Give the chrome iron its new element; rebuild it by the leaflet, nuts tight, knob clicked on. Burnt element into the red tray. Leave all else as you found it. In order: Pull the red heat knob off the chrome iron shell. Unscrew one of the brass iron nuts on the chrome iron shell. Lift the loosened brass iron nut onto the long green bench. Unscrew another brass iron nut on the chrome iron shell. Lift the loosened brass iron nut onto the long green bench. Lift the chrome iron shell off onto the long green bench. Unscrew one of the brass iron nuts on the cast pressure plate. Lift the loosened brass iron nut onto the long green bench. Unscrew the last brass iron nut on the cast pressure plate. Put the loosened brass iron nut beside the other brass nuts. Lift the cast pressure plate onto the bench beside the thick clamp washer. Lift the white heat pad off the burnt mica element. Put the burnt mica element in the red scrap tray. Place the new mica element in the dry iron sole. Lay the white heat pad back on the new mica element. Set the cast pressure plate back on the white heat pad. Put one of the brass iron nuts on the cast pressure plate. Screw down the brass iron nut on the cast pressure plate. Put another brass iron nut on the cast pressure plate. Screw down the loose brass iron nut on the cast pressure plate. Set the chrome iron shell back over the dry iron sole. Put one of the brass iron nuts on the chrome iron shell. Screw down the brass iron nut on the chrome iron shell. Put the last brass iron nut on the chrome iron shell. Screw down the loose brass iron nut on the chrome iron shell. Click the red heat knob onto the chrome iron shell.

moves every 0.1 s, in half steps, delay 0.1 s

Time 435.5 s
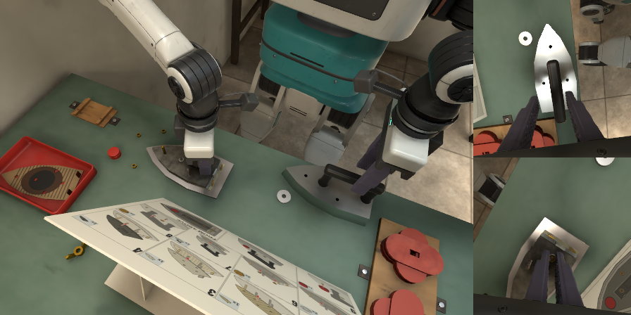C558 R487636327500600500504500400010e440549383 L563616312500600500539500592046e637548298

R500500500500550500496
R500500498500594500500e503490497
R500500498500612500500
R500500498500608500510
R500500498500568500506
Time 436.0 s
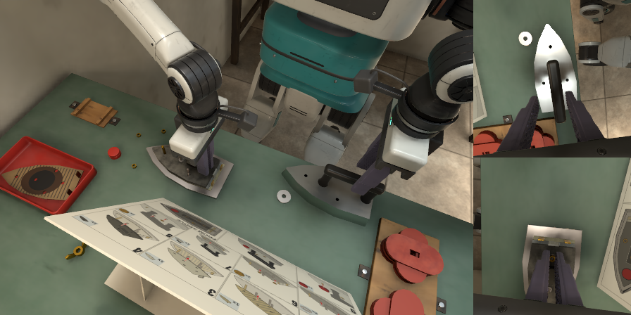C558 R487636327500600500448500415009e441547382 L563616312500600500539500592046e637548298

R500500498500514500500
R500500500498454500500
R500502502498406500500e498500502
R500500502500386500500
R502500502500392500492
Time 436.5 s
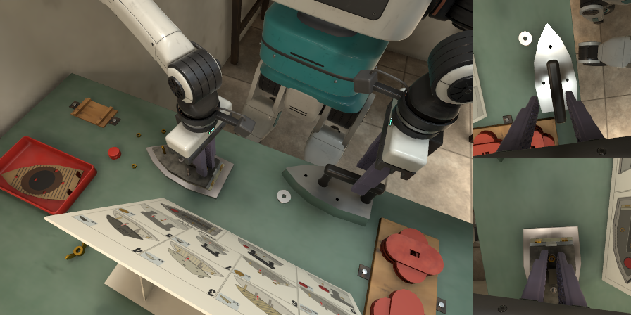C558 R487636327500600500453500412015e441547383 L563616312500600500539500592046e637548298

R500500500500434500500
R500502500500476500500
hold
R500502500500508500500
R500502500500550500490
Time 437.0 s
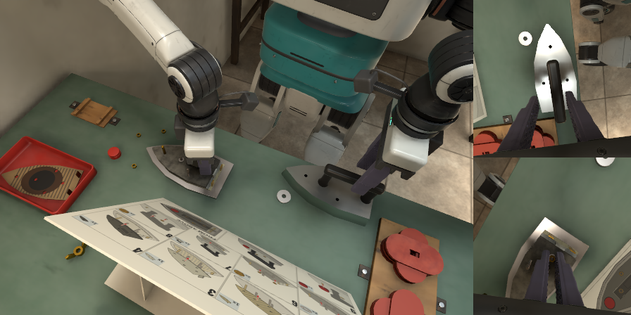C558 R487636327500600500504500400010e440548383 L563616312500600500539500592046e637548298

R500500498500594500500
R500500498502614500500e503490497
R500500498500608500510
R500500498500566500505
R500500500500514500500
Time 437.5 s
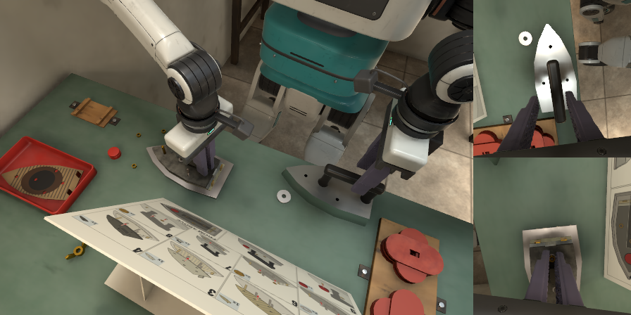C558 R487636327500600500432500427010e441547382 L563616312500600500539500592046e637548298

R500500500500454500500
R500502502500408500500
R500502502500388500500
R500500502500392500492e500500500
R500500500500432500500
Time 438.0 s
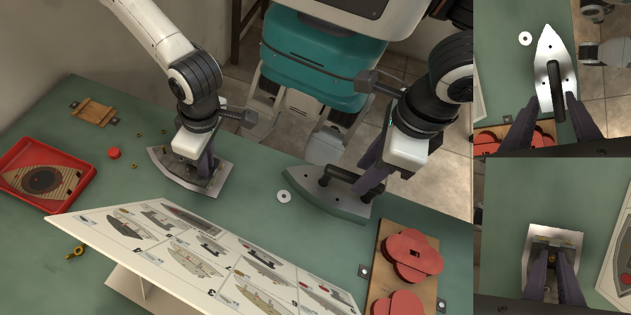C558 R487636327500600500474500404015e441549382 L563616312500600500539500592046e637548298

R500500500500476500500
hold
R500500500500508500497
R500500500500550500497
R500500498500594500497
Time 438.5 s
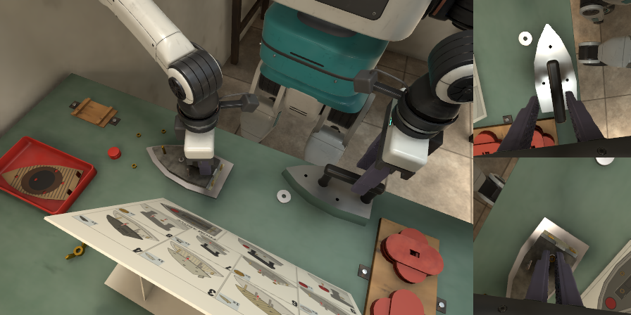C558 R487636327500600500502500400009e441548382 L563616312500600500539500592046e637548298

R500500498500614500497
R500500498500608500506e502490500
R500498498500566500500
R500498498498514500500
R500500500498454500500
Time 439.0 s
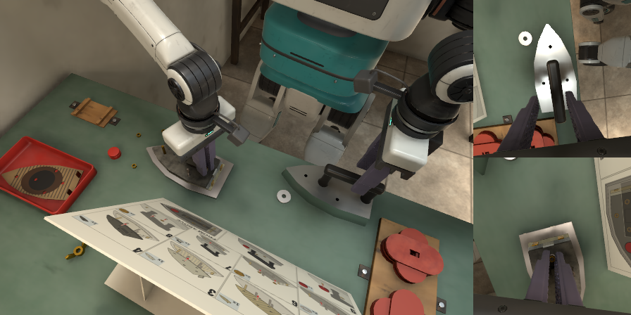C558 R487636327500600501426500433014e441547382 L563616312500600500539500592046e637548298

R500502502500408500500
R500500502500388500500
R500500502500392500492
R500500502500432500500
R500500500500476500500
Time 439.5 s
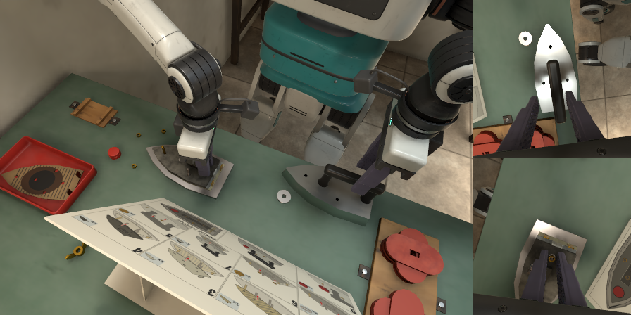C558 R487636327500600500493500400015e440549383 L563616312500600500539500592046e637548298

hold
hold
hold
R500500500500508500497
R502500500500550500497e503490497
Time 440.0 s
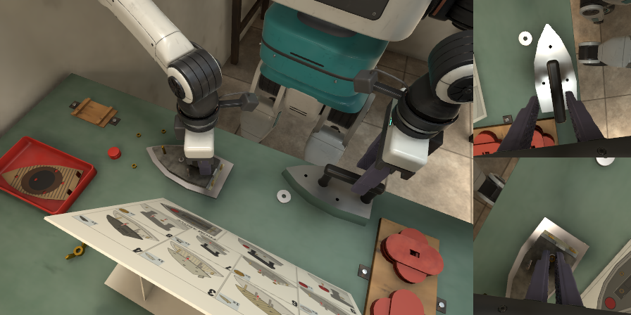C558 R487636327500600500504500400009e440549383 L563616312500600500539500592046e637548298

R502500498500594500497
R500500498500612500497
R500500498500608500506
R500500498500568500500
hold
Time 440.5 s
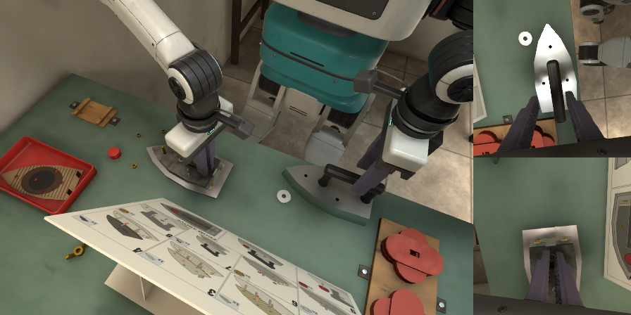C558 R487636327500600500432500427009e441548382 L563616312500600500539500592046e637548298

hold
hold
hold
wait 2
R500500502500452498500e498498502
R501500504500402498500
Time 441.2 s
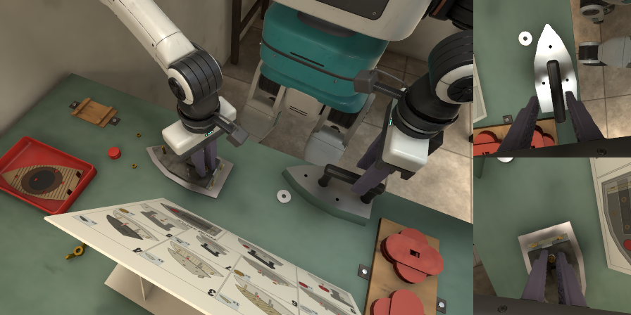C558 R487636327500600500425500434015e441548382 L563616312500600500539500592046e637548298

R500500502500386500500
R500502502500392500492
R500500500500432500500
R500500500500476500500
hold
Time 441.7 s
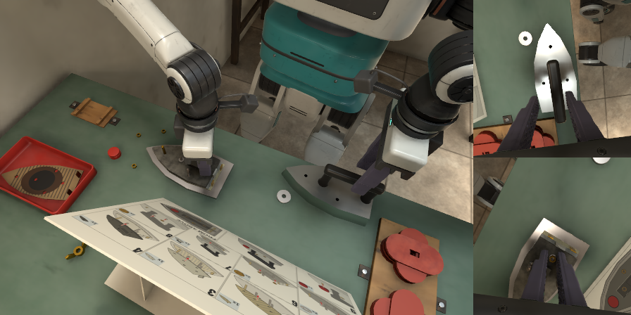C558 R487636328501600500502500400015e440549383 L563616312500600500539500592046e637548298

hold
hold
R500500500500508500500
R500500500500550500497
R500500500500594500497e505486497
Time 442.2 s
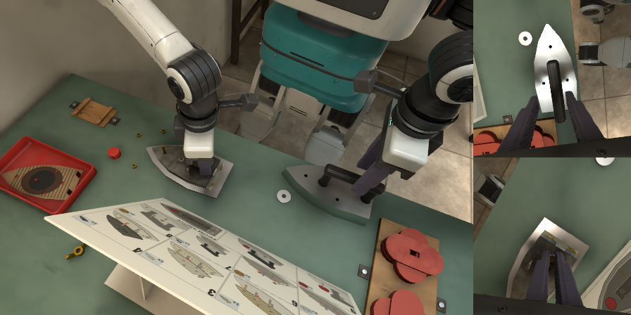C558 R487636327501600500502500400009e440549383 L563616312500600500539500592046e637548298

R500500498500612500497
R500500498500608500506
R500500500500568500500
R500500500500514500500
R500500500500454500500
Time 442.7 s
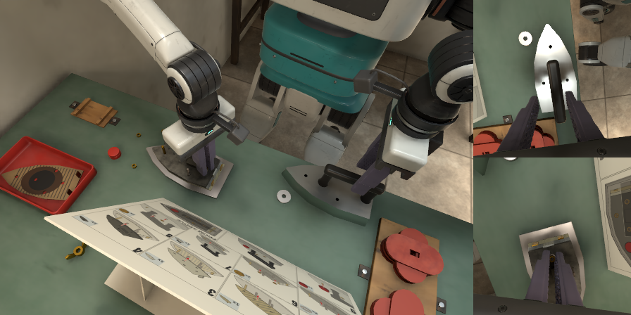C558 R487636327500600500426500433009e441547382 L563616312500600500539500592046e637548298

R500500500500408500500
R500500502500388500500
R500500502500392500492
R500500500500432500500
R500500500500476500500
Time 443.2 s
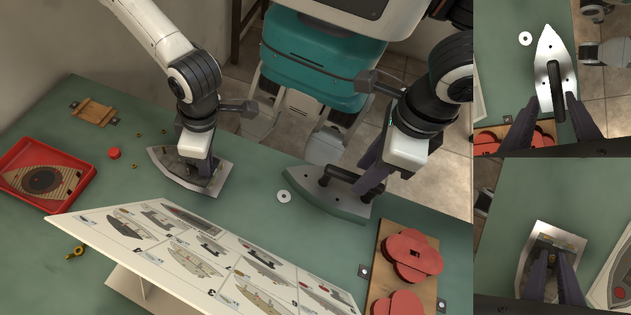C558 R487636327500600500493500400015e440549383 L563616312500600500539500592046e637548298

hold
hold
hold
R500500500500508500496e503490497
R500500500500550500500
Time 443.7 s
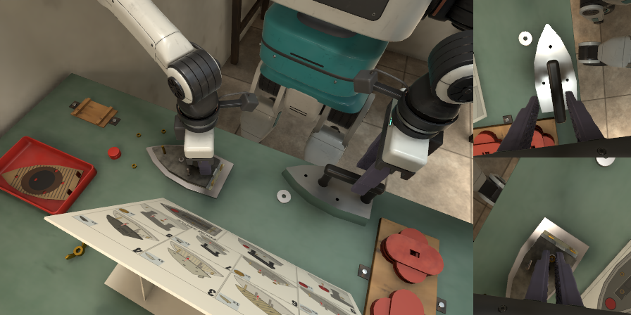C558 R487636327500600500504500400010e440549383 L563616312500600500539500592046e637548298

R500500500500594500504
R500500498500612500500
R500500498500608500510
R500500500500566500506
R500500500500514500500
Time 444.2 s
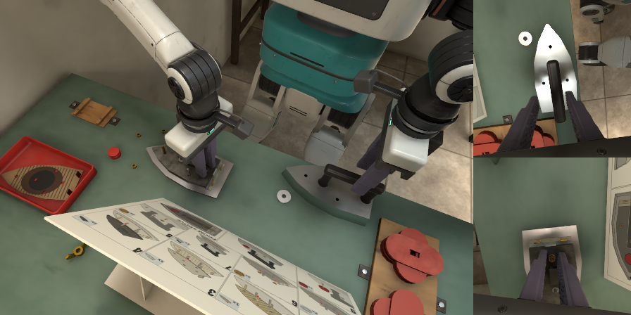C558 R487636327500600500432500427019e441548382 L563616312500600500539500592046e637548298

R500500500500454500500
R500500500500408500500e500500500
R500500502500388500500
R500500502500392500492
R500502502500432500500
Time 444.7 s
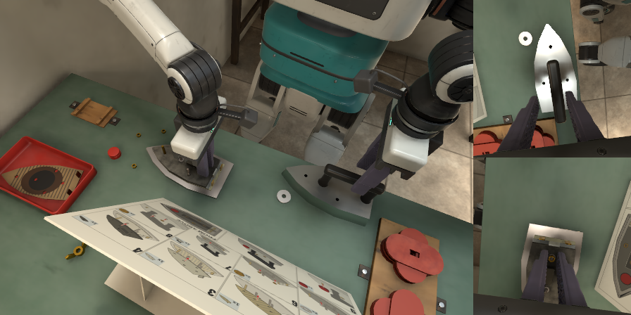C558 R487636327500600500474500403015e441548382 L563616312500600500539500592046e637548298

R500502500500476500500
hold
R500502500500508500496
R500502500500550500500
R500502500500594500500e503492497
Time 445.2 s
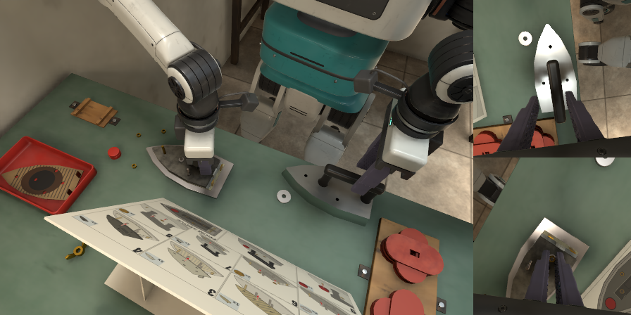C558 R487636327500600500502500400010e440549383 L563616312500600500539500592046e637548298

R500502498500614500500
R500500498500608500510
R500500500500566500506
R500500500500514500500
R500500500500454500500
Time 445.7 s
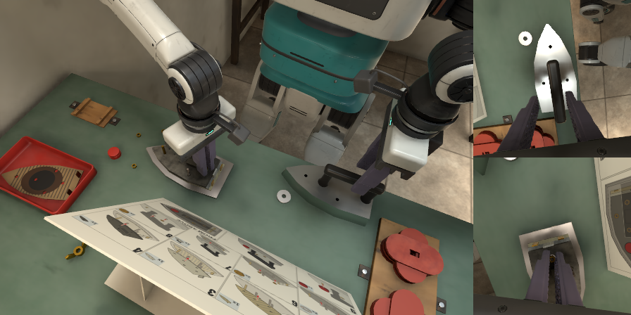C558 R487636327500600500426500433009e441547382 L563616312500600500539500592046e637548298

R500500500500408500500
R500500502500388500500e500502500
R500500502500392500492
R500500500500432500500
R500500500500476500500
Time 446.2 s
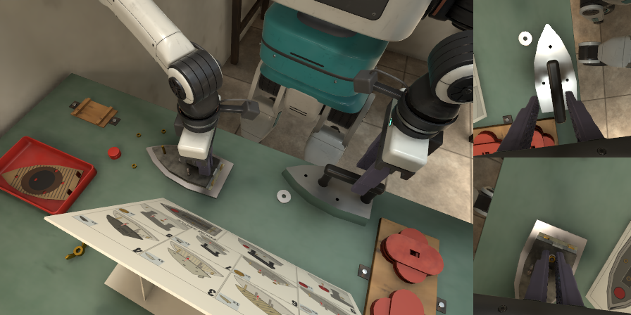C558 R487636327500600500493500400011e440548382 L563616312500600500539500592046e637548298

hold
R500500500500508500500
R500500500500550500490
R500500498500594500500
R500500498500614500500e503490497
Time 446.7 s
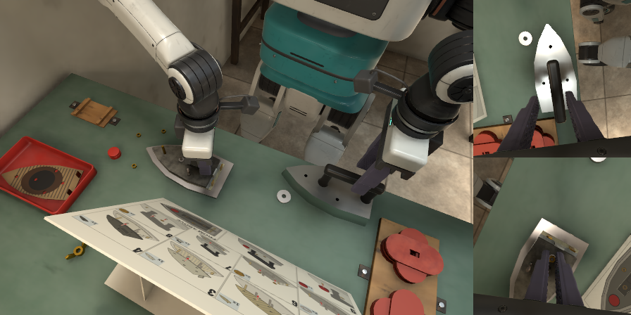C558 R487636327500600500488500401010e440549383 L563616312500600500539500592046e637548298

R500500498500608500510
R500500498500566500505
R500500500500514500500
R500500502500454500500
R502500502500408500500
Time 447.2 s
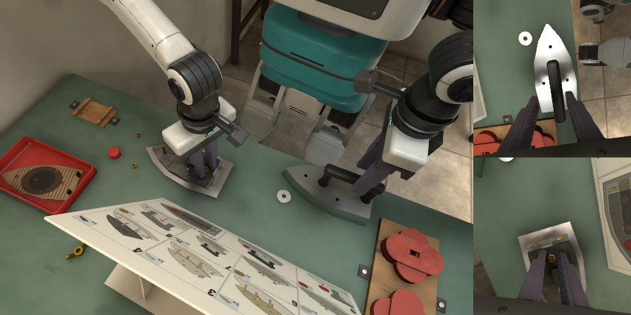C558 R487636327500600500427500432016e441547382 L563616312500600500539500592046e637548298

R500500502500388500500e500502500
R500500500500392500492
R500500500500432500500
R500500500500476498500
hold
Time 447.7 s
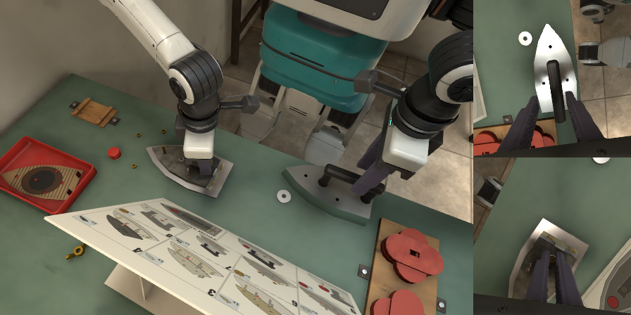C558 R487637327500600500502500400010e441549382 L563616312500600500539500592046e637548298

R500500500500508500497
R500500498500550500497
R500500498500594500497
R500500498500614500497e503490497
R500500498500608500506
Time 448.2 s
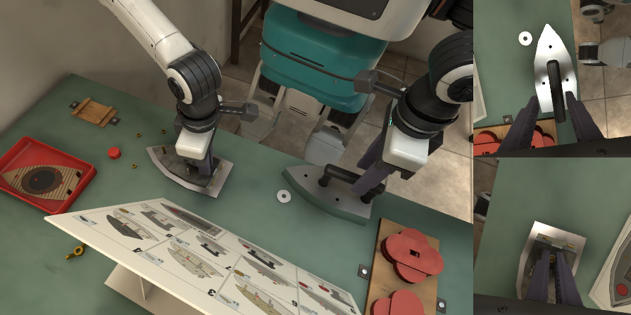C558 R487637327501600500468500405009e440549383 L563616312500600500539500592046e637548298

R500500500500566500500
R500500500500522500500
hold
hold
hold
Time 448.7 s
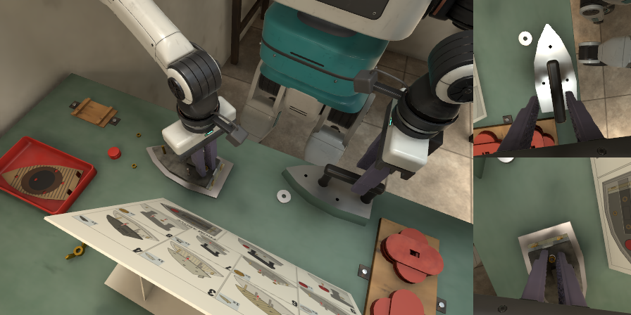C558 R487637327500600500425500434015e441547382 L563616312500600500539500592046e637548298

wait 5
R502500500
hold
hold
hold
R498500502500452500500
R497500503500402502500
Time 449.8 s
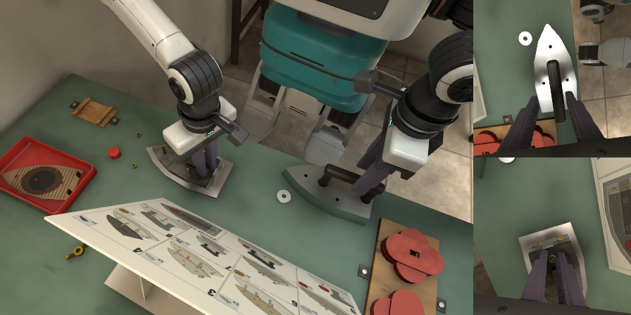C558 R488637327500600500425500434015e441547382 L563616312500600500539500592046e637548298

R498500502500386502500
R500500500500392500492e500502500
R500500500500432500500
R498500500500476500500
hold
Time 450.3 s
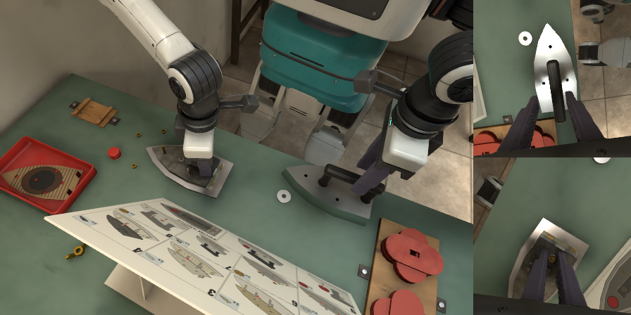C558 R487637328500600500502500400015e440548383 L563616312500600500539500592046e637548298

R500500500
hold
R500500500500508500500
R500500500500550500497
R500500500500594500497
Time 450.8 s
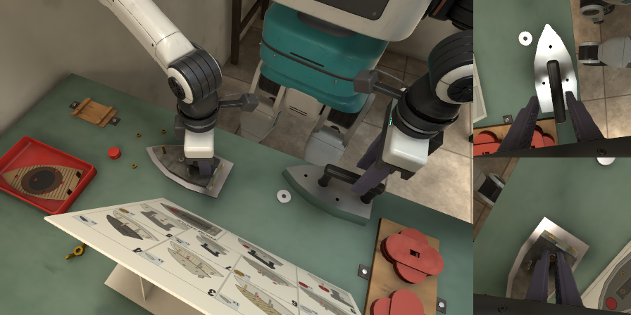C558 R487637327500600500502500400010e440548383 L563616312500600500539500592046e637548298

R500500498500612500497
R500500498500608500506e503490497
R500500498500568500500
R500500498500514500500
R500500500500454500500
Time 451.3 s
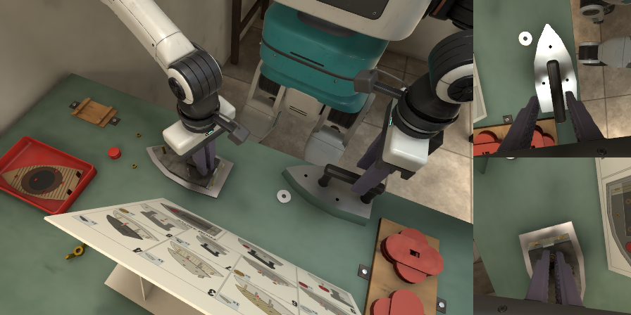C558 R487637327500600500426500433013e441547382 L563616312500600500539500592046e637548298

R502500502500408500500
R500500502500388500500
R500500502500392500492
R500500502500432500500
R500500500500476500500
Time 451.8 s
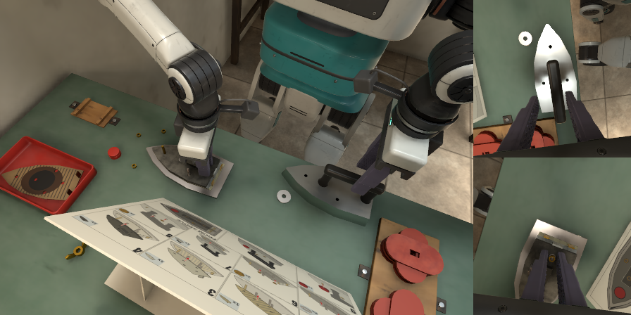C558 R487637327500600500493500400015e440549383 L563616312500600500539500592046e637548298

hold
hold
hold
R500500500500508500500
R500500500500550500496e502490500
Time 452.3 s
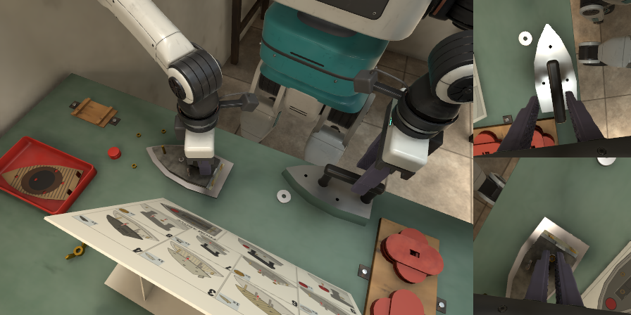C558 R487637327500600500504500400010e440549383 L563616312500600500539500592046e637548298

R500500500500594500500
R500500498500612500500
R500500498500608500510
R500500498500566500506
R500500500500514500500
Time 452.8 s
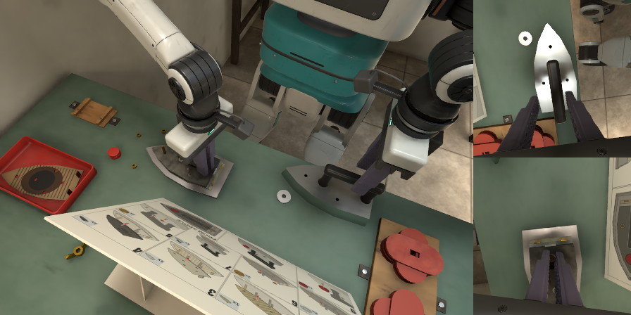C558 R487637327500600500432500427009e441548382 L563616312500600500539500592046e637548298

R500500500500454500500e498496502
R500500502500408500500
R500500502500388500500
R500502502500392500492
R500500500500432500500
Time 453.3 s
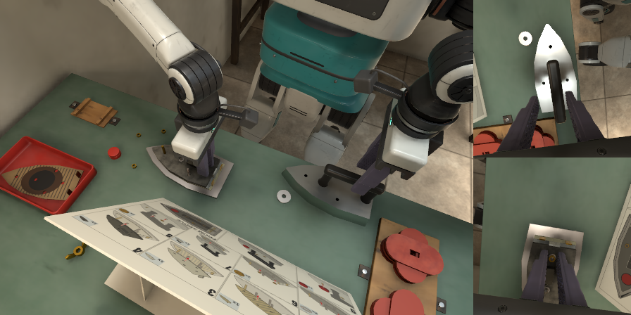C558 R487637328500600500474500403016e441548382 L563616312500600500539500592046e637548298

R500500500500476500500
hold
hold
hold
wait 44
R500500500500508500500
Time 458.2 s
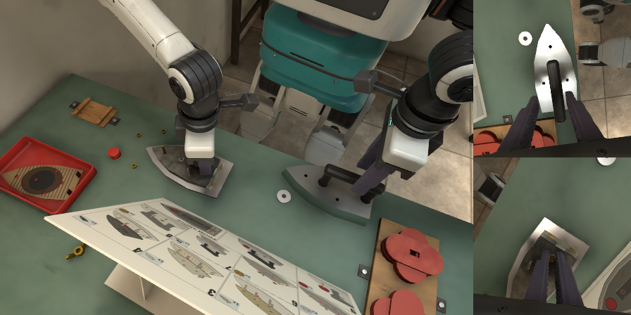C558 R487637328500600500504500400011e440549383 L563616312500600500539500592046e637548298

R500500500500548500500e503492497
R500500498500592500500
R500500498500614500500
R500500498500610500505
R500500498500566500500
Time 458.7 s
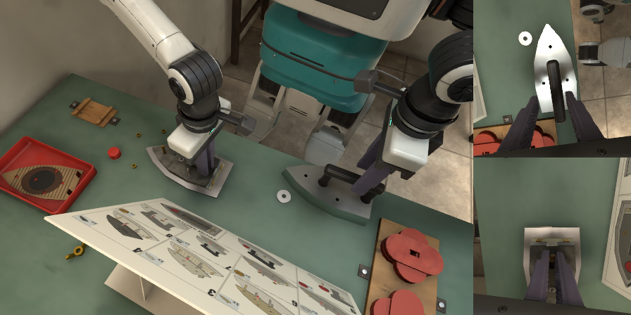C558 R487637327500600500439500421011e441548382 L563616312500600500539500592046e637548298

R500500500500514500500
R500500500500454500500e498496502
R500500502500406500500
R502500502500388500500
R500502502500392500492
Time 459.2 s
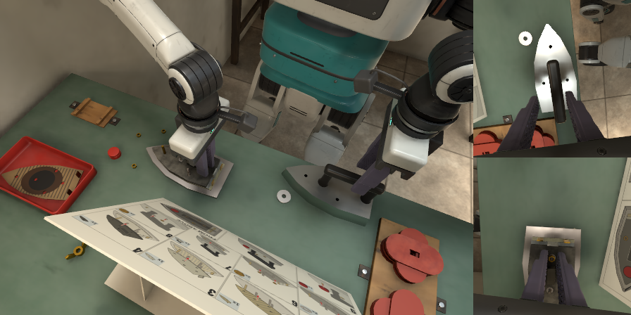C558 R487636327500600500464500407016e441548382 L563616312500600500539500592046e637548298

R500500500500432500500
R500500500500476500500
hold
hold
hold
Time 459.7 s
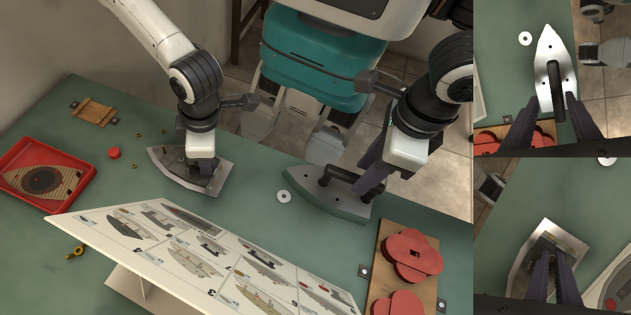C558 R487637328500600500504500400011e440549382 L563616312500600500539500592046e637548298

R500500500500508500500
R500500500500550500500e503492497
R500500498500594500496
R500500498500614500500
R500500498500608500510
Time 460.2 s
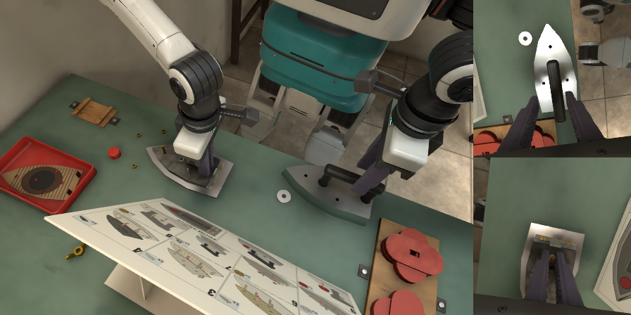C558 R487637327500600500458500409010e441548382 L563616312500600500539500592046e637548298

R500500498500566500505
R500500500500514500500
R500500500500454500500e498496502
R500500500500408498500
R500500502500388498500
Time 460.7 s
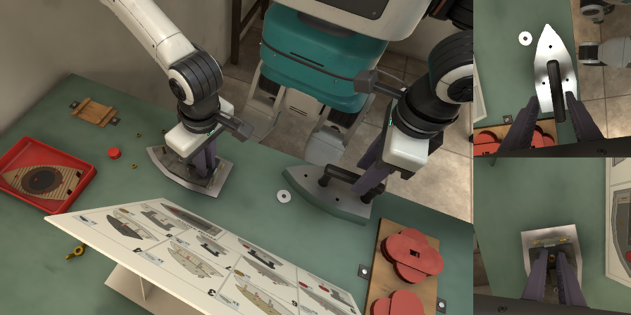C558 R487637327500600500444500417015e441548382 L563616312500600500539500592046e637548298

R500500502500392500492
R500500500500432500500
R500500500500476500500
hold
R500500500500508500497
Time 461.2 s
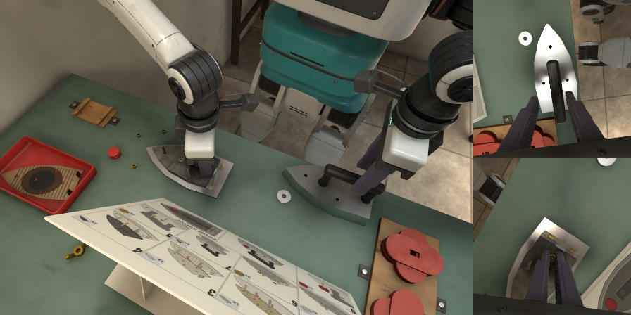C558 R487637328500600500504500400009e440549383 L563616312500600500539500592046e637548298

R500500500500550500497e503492497
R500500498500594500497
R500500498500612500497
R500500498500608500506
R500500498500568500500
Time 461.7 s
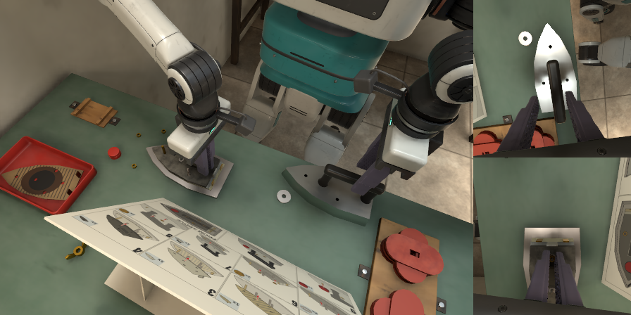C558 R487637327500600500440500420009e441548382 L563616312500600500539500592046e637548298

hold
hold
hold
hold
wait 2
R500500502500452500500e503496497
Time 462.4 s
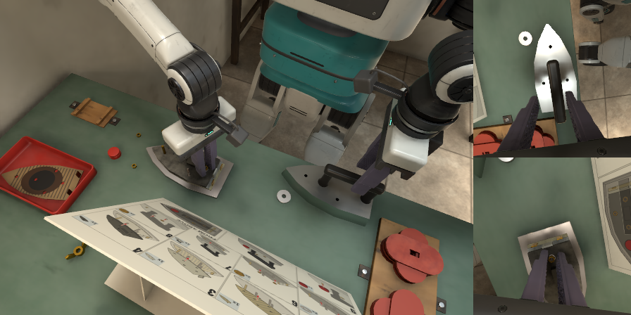C558 R487637327500600500425500433015e441548382 L563616312500600500539500592046e637548298

R501500504500404500500
R501500504500388500500
R500500502500394500500
R500500500500432500500
R500500500500476500485
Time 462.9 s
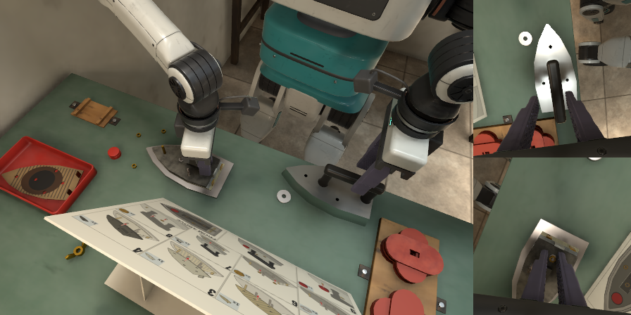C558 R487637328500600500499500400015e440549383 L563616312500600500539500592046e637548298

R500500500500496500500
hold
hold
hold
hold
R500500500500532500500
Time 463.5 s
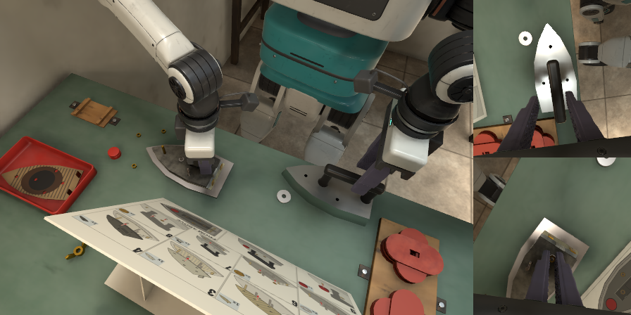C558 R487637328500600500504500400009e440549383 L563616312500600500539500592046e637548298

R500500500500560500500e503492497
R500500500500544500500
hold
hold
hold
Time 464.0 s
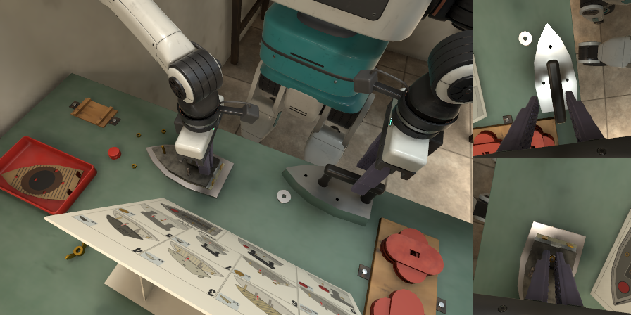C558 R487637328500600500475500403009e441548383 L563616312500600500539500592046e637548298

R500500500500532500500
R500500500500560500500
R500500500500544500500
hold
hold
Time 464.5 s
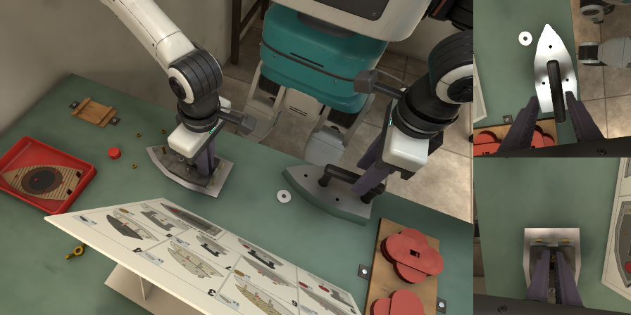C558 R487637327500600500448500415009e441548383 L563616312500600500539500592046e637548298

hold
R500500500500532500500
R500500500500560500500
R500500500500544500500
hold
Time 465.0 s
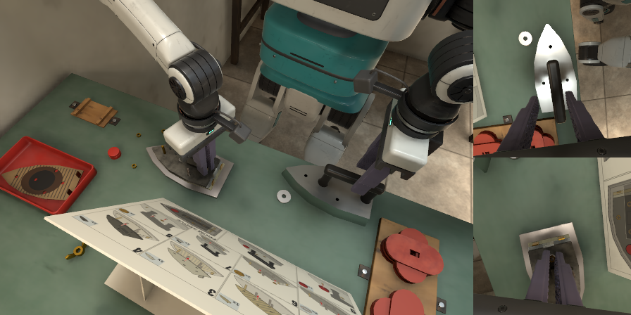C558 R487637327500600500427500432009e441548382 L563616312500600500539500592046e637548298

R500500500500502500500
hold
R500500500500500500510
R500500500500500500506
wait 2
R500500500500492500500
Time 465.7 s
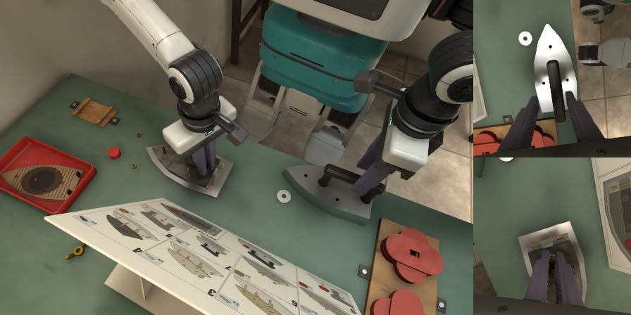C558 R487637327500600500425500434015e441548382 L563616312500600500539500592046e637548298

R500500500500450500500
R500500502500408500500e500500500
R500500502500390500500
R500500500500394500500
R500502500500434500500
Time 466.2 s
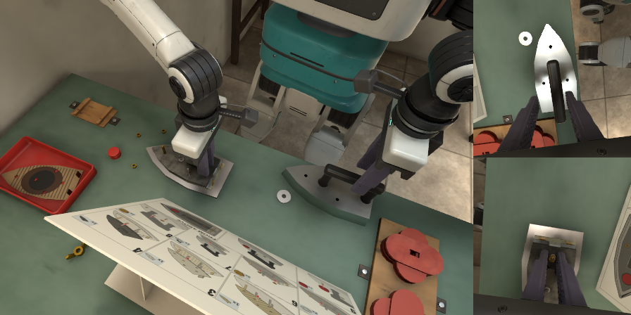C558 R487637328500600500474500404015e440548383 L563616312500600500539500592046e637548298

R498500500500476502485
hold
R500500500500500500500
hold
hold
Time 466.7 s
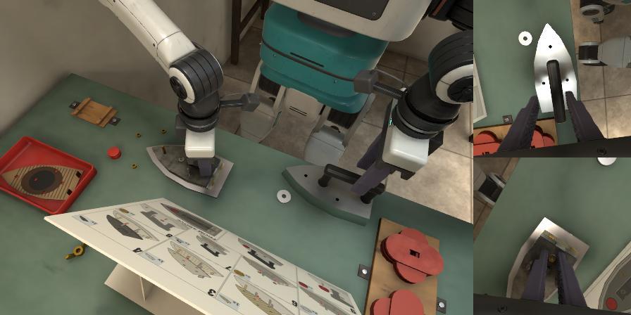C558 R487637328500600500504500400015e440549383 L563616312500600500539500592046e637548298

hold
hold
hold
R500500500500532500500
R500500500500560500500
R500500500500544500500
